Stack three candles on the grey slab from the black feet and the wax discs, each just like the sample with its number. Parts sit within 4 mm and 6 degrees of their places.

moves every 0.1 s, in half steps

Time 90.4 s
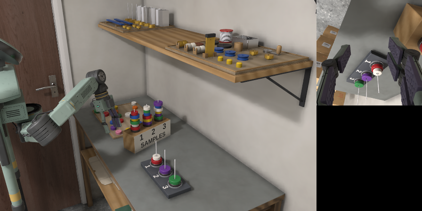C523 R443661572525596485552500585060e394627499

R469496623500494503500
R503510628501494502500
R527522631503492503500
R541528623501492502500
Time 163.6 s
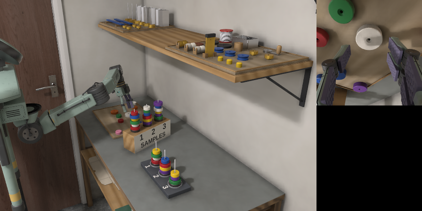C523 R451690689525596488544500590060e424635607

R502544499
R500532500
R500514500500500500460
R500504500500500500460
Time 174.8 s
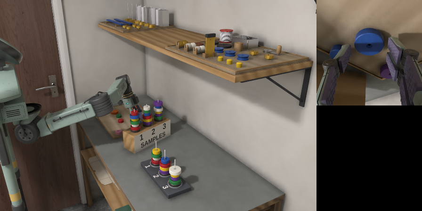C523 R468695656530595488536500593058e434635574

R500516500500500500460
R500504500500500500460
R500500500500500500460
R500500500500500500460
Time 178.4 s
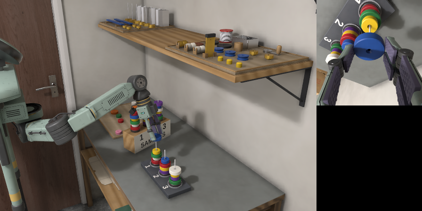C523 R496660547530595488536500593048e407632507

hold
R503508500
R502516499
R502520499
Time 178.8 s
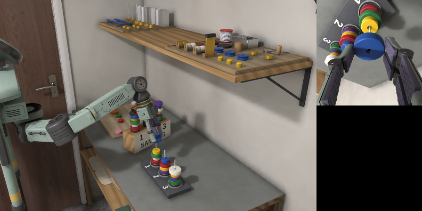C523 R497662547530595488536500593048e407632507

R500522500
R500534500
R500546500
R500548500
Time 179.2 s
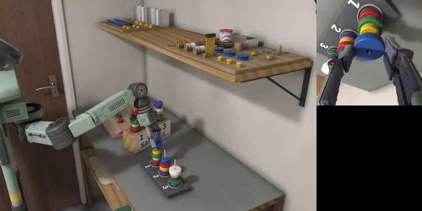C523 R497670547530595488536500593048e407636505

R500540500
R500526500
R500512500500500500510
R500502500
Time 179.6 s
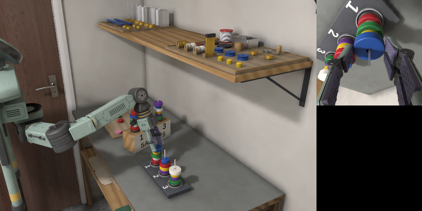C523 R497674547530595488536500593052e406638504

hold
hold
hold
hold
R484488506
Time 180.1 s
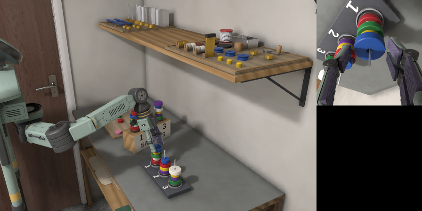C523 R497674547530595488536500593058e406639504

R465476515
R437466531
R412468548501500502488
R395472562
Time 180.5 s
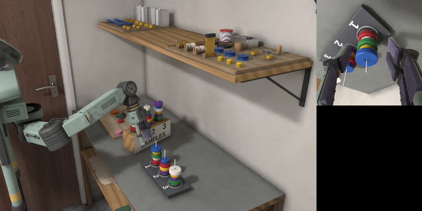C523 R482668555531594488536500593056e402635501

R390476569501502504500
R387482572
R390484575501502504500
R392488581502502506500
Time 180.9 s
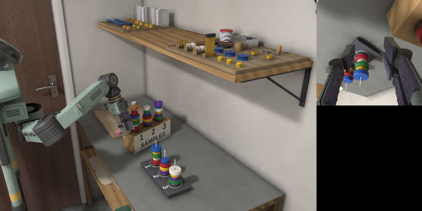C523 R459664570529595488537500593046e398629501

R400492590502504506500
R414500599
R423506610502502506500
R435512620502502506500
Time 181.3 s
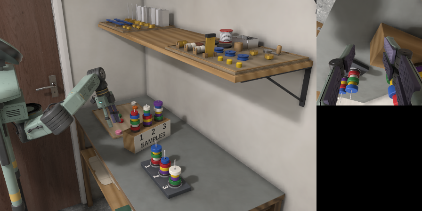C523 R441664591526596489539500592046e403622510

R452516624502502506500e573486596
R466522628502502506500e583506608
R477526632504502505500e574504618
R487530628503504503500e563506620
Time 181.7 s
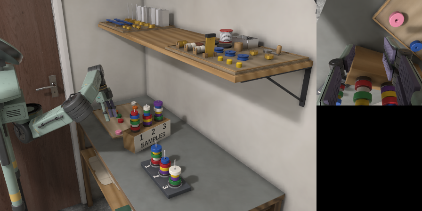C523 R435669618523597489541501591046e418620531

R493532631503502503500e564526628
R501536632504502505500e552532627
R504536629e533522623
R504534632504502502500
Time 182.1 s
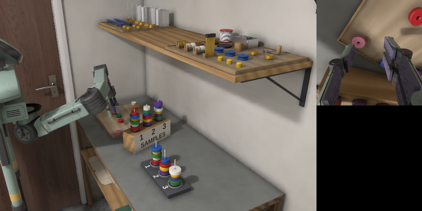C523 R435676645520597489542501591046e429624558

R504534632
R506536628504502502500
R506534625
R505532615
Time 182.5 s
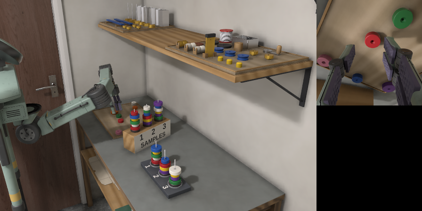C523 R436683671518598490544501590046e430628584

R503528601503500500500
R505520573
R504512547
R504506523
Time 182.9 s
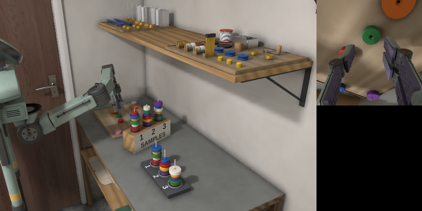C523 R436687685518598490544501590046e427633600

R502502509
hold
hold
R500518500
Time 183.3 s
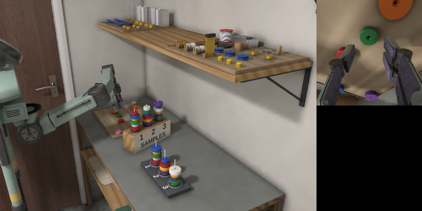C523 R436687685518598491544500590046e427633601

R500536500
R500548500
R501544502
R500532500
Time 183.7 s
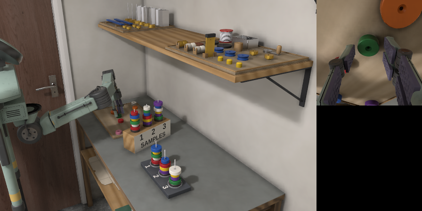C523 R436696685518598490544501590046e428637601

R500514500500500500460
R500506500500500500460
R500502500500500500460
R500500500500500500460
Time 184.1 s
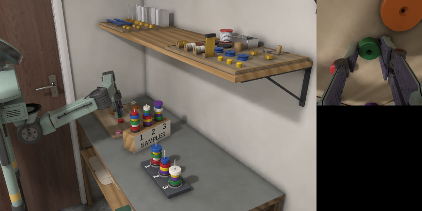C523 R436697685518598490544501590035e428638601

hold
hold
R500496500
R500480500
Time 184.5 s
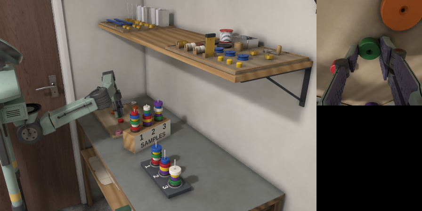C523 R436697685518598490544501590034e428637601

R501462492
R500444460
R498436425
R499444395
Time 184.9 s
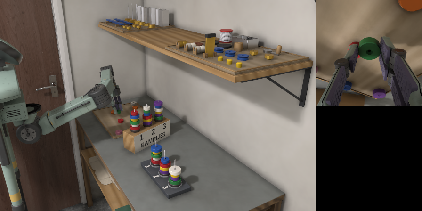C523 R436685675519598491544500590034e429631593

R497454381
R496462371
R496464368
R497466372
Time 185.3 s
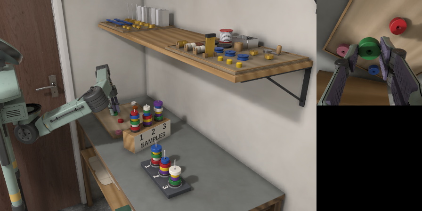C523 R435677649519598492544499590034e430625567

R496466371
R499466371
R500464370e470504377
R506466370
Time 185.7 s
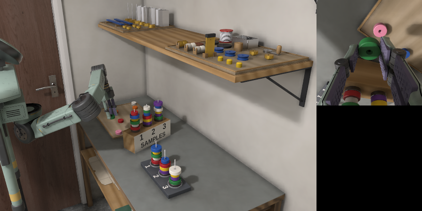C523 R435669622519598492543499590034e425624541

R511470373
R521472372
R531474375e435506398
R544476374e424498404
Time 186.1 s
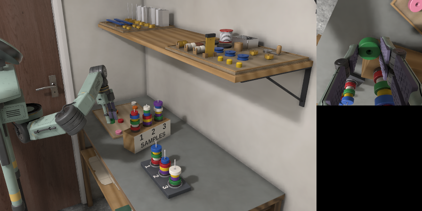C523 R440664596518598491544500590034e414627518

R552478377e433508420
R564484385e436500436
R575490392e445496452
R585492399e465504469
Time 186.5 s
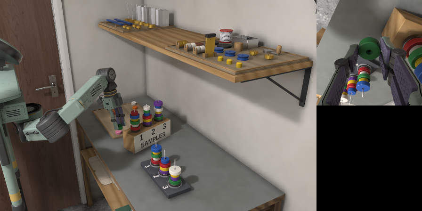C523 R454661572518598491544500590034e400627504

R593494406
R600498410
R602500416
R603500418
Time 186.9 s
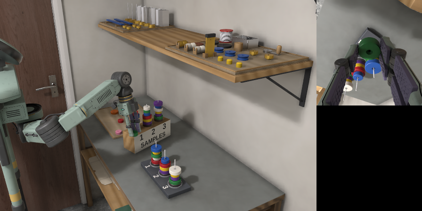C523 R474660554517598491544500590034e400631502

R608502417
R606502418
R602502422
R591500428
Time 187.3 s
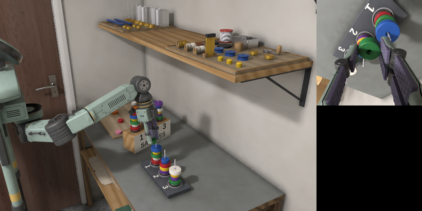C523 R495660536517598491544500590034e406632507

R578502440
R558500457
R540502473
R521500487
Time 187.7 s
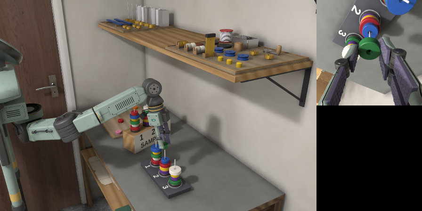C523 R506660528518598491544500590034e412632513

hold
hold
hold
R501510502
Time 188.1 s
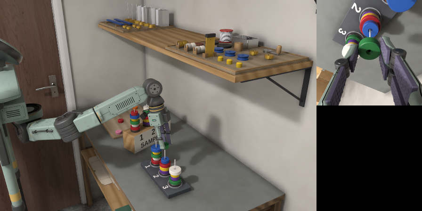C523 R506660528519598491544500590034e413632513

R501518502
R503522500
R502522499
R500534500
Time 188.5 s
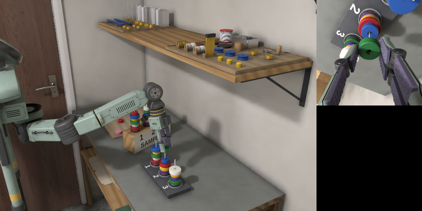C523 R507665528519598490544500590034e413634512

R498546501
R500548500
R500538500
R500524500
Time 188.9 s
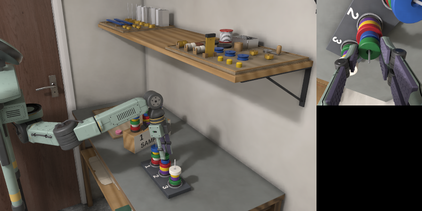C523 R506674528519598491544500590034e412639509

R500510500500500500510
hold
hold
R500500500
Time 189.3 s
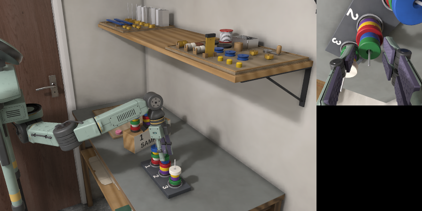C523 R506675528519598490544500590044e412640509

hold
hold
R490482504
R479460510
R460430521500498500500
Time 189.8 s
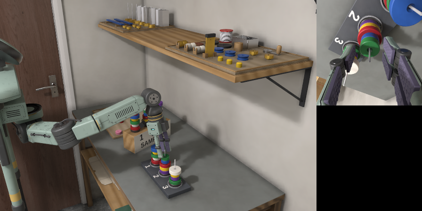C523 R504669529519598490544500590044e411638509

R441414533500496500500
R419420550500494497500
R402444564499492496500
R391472576497490497500
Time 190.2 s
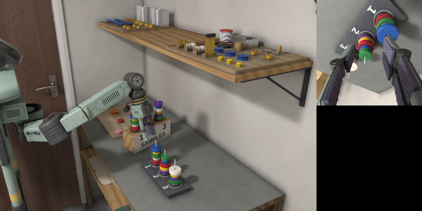C523 R486655541522597490539500592044e402630504

R390494580497490497500
R387508583500488497500
R391512582500488497500e473504478
R392516586499486496500e484504488
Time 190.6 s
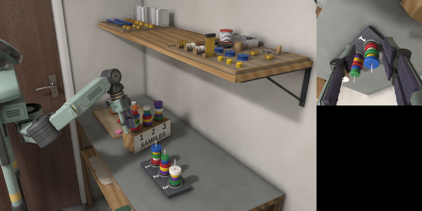C523 R463656558527596491531500595044e393629498

R397520592499486496500
R410524600499486496500
R424528611499486496500
R449536621500484497500
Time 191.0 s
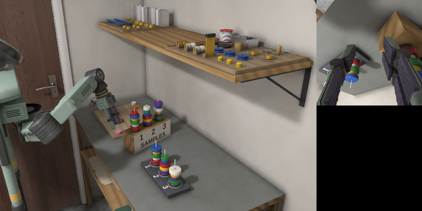C523 R446661579533594492522501598044e395626500

R471542628500484494500
R501546629500486494500
R524548628500486494500e594514593
R544550623502486496500e595532597
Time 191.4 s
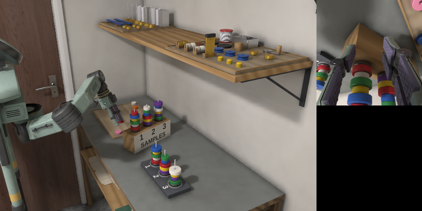C523 R447670605537593494512501599044e411624517

R559552619503486495500e579530596
R569550615502488493500e564522598
R572548607502490493500
R568544600502490493500
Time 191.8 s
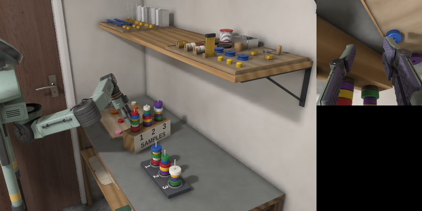C523 R461681628540591497505501600044e426629538

R558538582502492496500
R544526563
R530518540
R516510521
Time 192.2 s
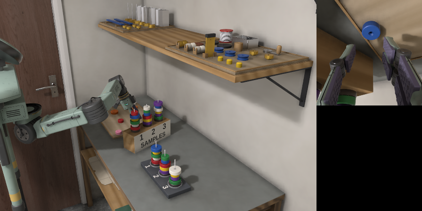C523 R469686640541591499502501600044e431632550

hold
hold
hold
R500518500502500499500
